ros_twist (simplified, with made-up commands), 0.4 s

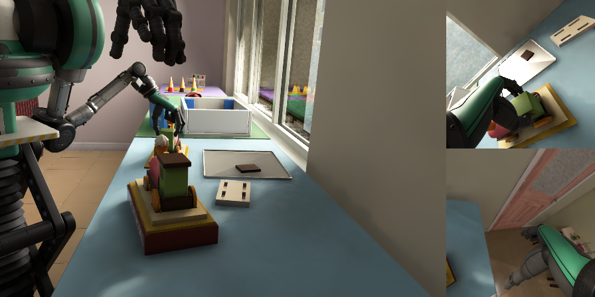R 483 52 1194, 0 0 -100, 100 0 0, 96, tips 15 -12 123, 21 106 124, 4 106 125, -13 107 122, -28 104 102. L -7 545 927, -1 0 -100, -74 -67 0, 43, tips 15 -17 124, 24 -74 125, 6 -75 125, -11 -42 56, -22 -42 51. Base. Camera 849 -244 1198, -59 76 -27, 78 62 5

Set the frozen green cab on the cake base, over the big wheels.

right_twist: {linear: {x: 0.000, y: 0.000, z: 0.000}, angular: {x: 0.00, y: 0.00, z: 0.00}}
right_gripper: {position: 0.096}
right_thumb: {thumb_x: 0.000, thumb_y: 0.000, thumb_z: 0.000}
right_index: {index_x: 0.000, index_y: 0.000, index_z: 0.000}
right_middle: {middle_x: 0.000, middle_y: 0.000, middle_z: 0.000}
right_ring: {ring_x: 0.000, ring_y: 0.000, ring_z: 0.000}
right_little: {little_x: 0.000, little_y: 0.000, little_z: 0.000}
left_twist: {linear: {x: 0.000, y: 0.000, z: 0.002}, angular: {x: 0.00, y: 0.00, z: 0.00}}
left_gripper: {position: 0.047}
left_thumb: {thumb_x: -0.003, thumb_y: 0.031, thumb_z: 0.003}
left_index: {index_x: 0.002, index_y: -0.017, index_z: 0.001}
left_middle: {middle_x: 0.000, middle_y: -0.017, middle_z: 0.001}
left_ring: {ring_x: 0.001, ring_y: 0.003, ring_z: 0.000}
left_little: {little_x: 0.000, little_y: 0.000, little_z: 0.000}
cmd_vel: {linear: {x: 0.000, y: 0.000}, angular: {z: 0.000}}
